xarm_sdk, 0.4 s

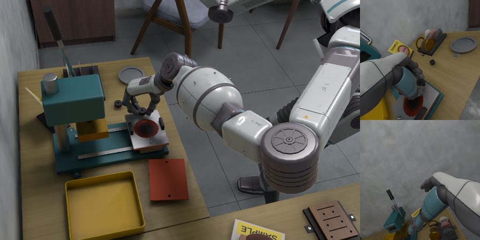R 717 -91 431, 22 89 -41, 96 -12 25, 119, tips 21 -14 152, 30 130 154, 6 130 155. L 655 190 89, -1 -1 -100, -98 21 1, 20, tips 21 -36 153, 34 -77 155, 9 -76 154. Camera 621 1085 1017, -7 -68 -73, -100 1 9
right.set_servo_cartesian([716.6, -91.2, 431.0, 148.5, -61.5, 111.0])
right.set_gripper_position(850)
right.move_thumb(21.3, -13.5, 151.9)
right.move_index(30.0, 129.6, 153.6)
right.move_middle(5.7, 130.2, 154.5)
left.set_servo_cartesian([654.6, 189.5, 89.3, 179.6, -0.4, -102.0])
left.set_gripper_position(144)
left.move_thumb(20.9, -36.1, 152.9)
left.move_index(33.7, -77.4, 154.6)
left.move_middle(9.1, -75.9, 154.3)

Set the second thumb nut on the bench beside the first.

right.set_servo_cartesian([716.4, -91.8, 431.1, 148.4, -61.6, 111.0])
left.set_servo_cartesian([653.8, 188.5, 90.5, 180.0, 0.2, -63.4])
left.set_gripper_position(34)
left.move_thumb(22.9, -48.1, 149.9)
left.move_index(32.7, -69.4, 152.6)
left.move_middle(8.9, -70.7, 152.1)
